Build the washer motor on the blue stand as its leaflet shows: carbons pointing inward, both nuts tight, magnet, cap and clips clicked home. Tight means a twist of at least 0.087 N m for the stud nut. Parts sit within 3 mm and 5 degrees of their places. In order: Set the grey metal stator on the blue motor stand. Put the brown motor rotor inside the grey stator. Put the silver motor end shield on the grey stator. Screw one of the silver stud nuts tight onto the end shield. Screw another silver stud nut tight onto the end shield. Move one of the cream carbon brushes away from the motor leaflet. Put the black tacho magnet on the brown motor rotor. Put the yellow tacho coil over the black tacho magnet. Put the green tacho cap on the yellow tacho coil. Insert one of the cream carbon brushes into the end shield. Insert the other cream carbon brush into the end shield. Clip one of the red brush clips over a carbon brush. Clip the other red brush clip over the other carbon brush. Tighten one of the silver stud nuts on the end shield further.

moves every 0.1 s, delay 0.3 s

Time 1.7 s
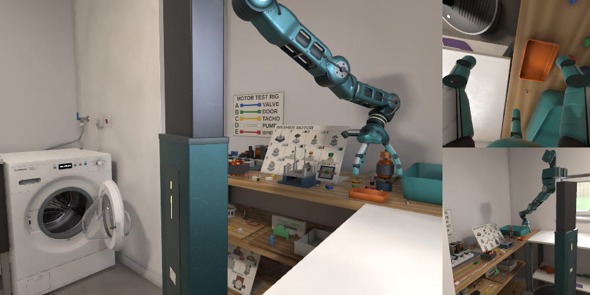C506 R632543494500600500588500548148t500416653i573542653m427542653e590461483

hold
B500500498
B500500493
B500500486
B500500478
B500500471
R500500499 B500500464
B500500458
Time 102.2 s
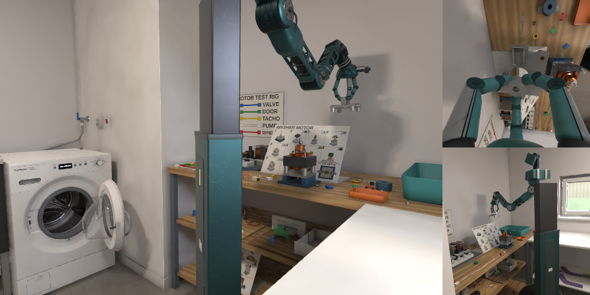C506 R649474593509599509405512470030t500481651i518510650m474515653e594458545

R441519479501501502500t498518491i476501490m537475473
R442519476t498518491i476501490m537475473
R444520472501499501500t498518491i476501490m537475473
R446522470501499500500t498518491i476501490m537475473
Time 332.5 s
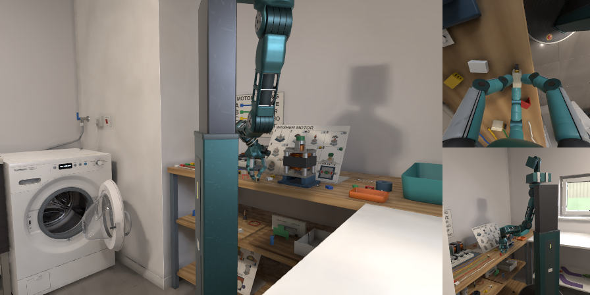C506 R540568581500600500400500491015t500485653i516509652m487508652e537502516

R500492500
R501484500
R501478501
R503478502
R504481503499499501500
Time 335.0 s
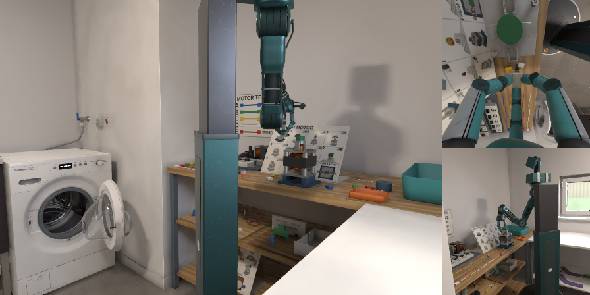C506 R574513581497600500405497469015t500485652i515509652m487507652e549498526

R506503496i492493495
R504509498i492493495
R502514499i492493496
R500516499i492493496
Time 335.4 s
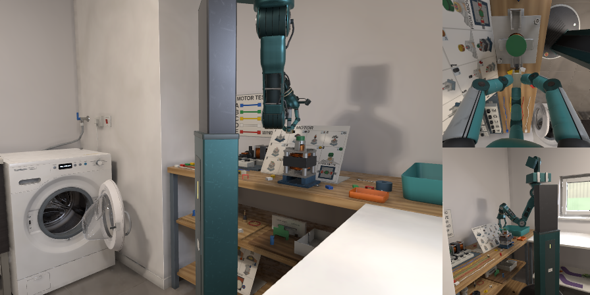C506 R579510578500600500406500466015t500485652i515509652m487507652e551498526

R500511499i492493496
R500504500i492493495
Ri492493495
Ri492493495
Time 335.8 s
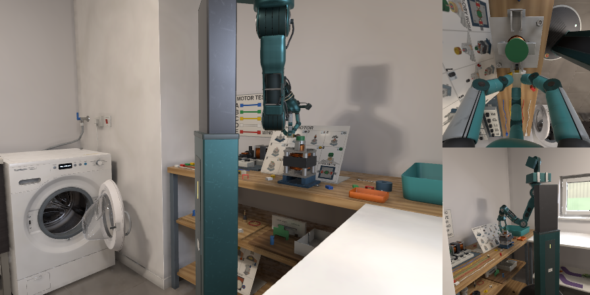C506 R579516578500600500406500466015t500485652i515509652m487507652e550499522

R500500500500499500500i492493496
Ri492493496
Ri492493496
Ri492492495
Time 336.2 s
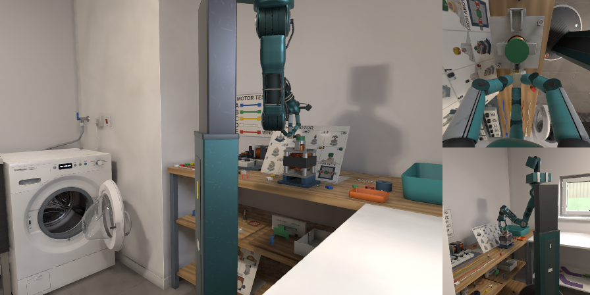C506 R579516578500600500406500466015t500485652i515509652m487507652e550499522

Ri492492495
Ri492492495
Ri492493496
R500501500i492493496
R499506500500501499500i492493496
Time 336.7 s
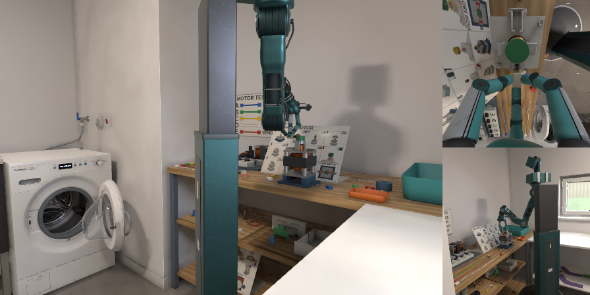C506 R579516578500600500406500465015t500485652i515509652m487507652e550500522

R499512500501502499500i492492495
R499517499i492492495
R500518499i492492495m505497497
R501515499500500499500i492493496
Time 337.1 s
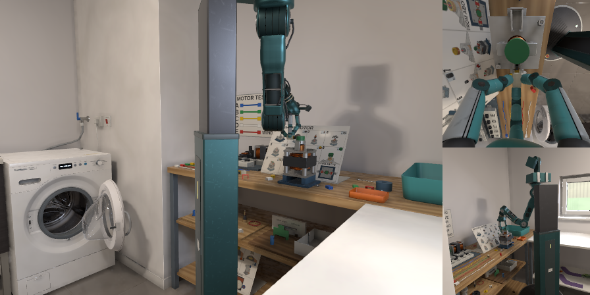C506 R579518578501600500406501466015t500485652i515509652m487507652e550500521

R502511499i492493496
R501508499i492493496
R501507499i492492496
R500505500i492492495
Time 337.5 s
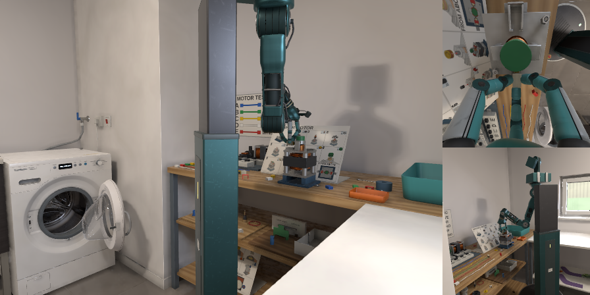C506 R580525578502600500406502467015t500485652i515509652m487507652e549501517

R500505500i492492495
R500505500t501507497i492492495
R500505500t501507497i492492496m505497498
R500503500t501507497i492492496
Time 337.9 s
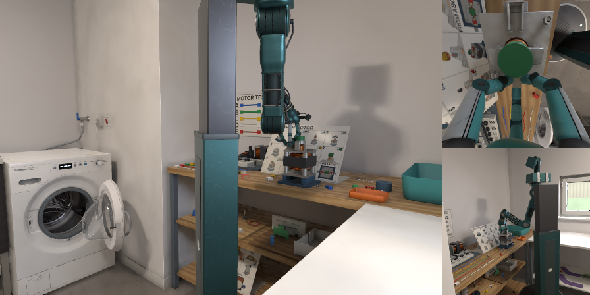C506 R580527577502600500406502467015t500485652i515509652m487507652e549502515

Rt501507497i492492496
Rt501507497i493492496
Rt501507497i493492496
Rt500505498i494494497m504498498
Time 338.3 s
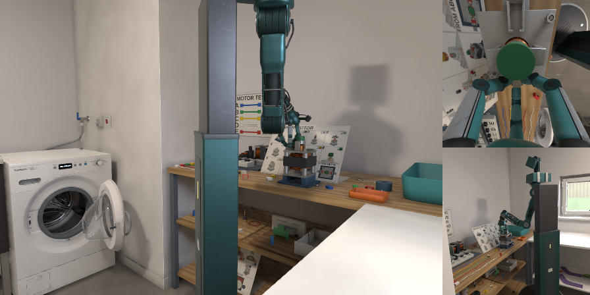C506 R580529577502600501406502467015t500485652i515509652m487508652e548502514

Rt500502499i498498499m501499499
Rt500499500i501500500m499500500
Rt500499500i501501500m499501500
Rt500498500i502501500m498501500
Rt500498500i502501500m498501500
Rt500493500i505503500m495503500
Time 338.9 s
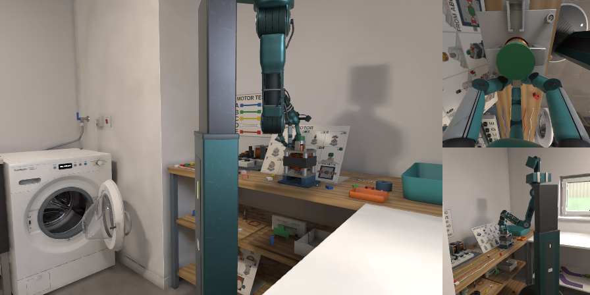C506 R580529577502600501406502467018t500483653i516509653m486508652e548502514

hold
Ri503502500m496502501
hold
hold
Rm499501500
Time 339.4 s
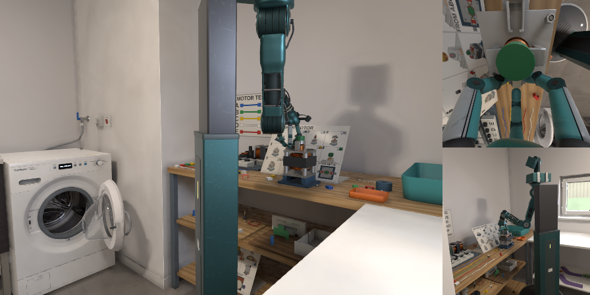C506 R580529577502600500406502467029t500477653i521512653m482511652e548502514

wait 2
R500490500t500498500i501501500m498501500
R499480501500501501500
R495480507502504503500
R490489515505508507500
R483500525508513511500
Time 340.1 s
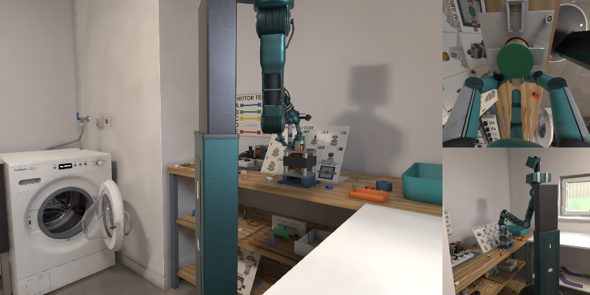C506 R580526577502600501406502467033t500475653i521512653m479512653e548502515

R478507532510518515500
R475511536511522517500
R476512537510525518500
R478512537509527517500
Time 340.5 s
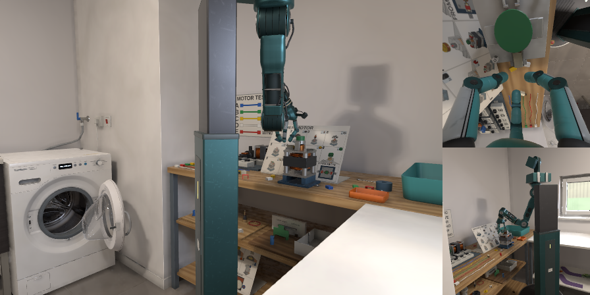C506 R574523585491599509402493481035t500474653i522513653m478513653e550500521

R480511535509528517500
R482509534509529516500
R485507534508530516500
R488505533508531515500
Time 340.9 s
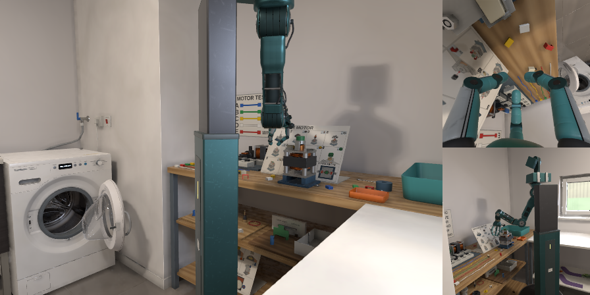C506 R564528601474592529406469514035t500474653i522513653m478513653e550497527

R492505531507531515500
R494505528507532514500
R496505526506532514500
R497504523505533514500
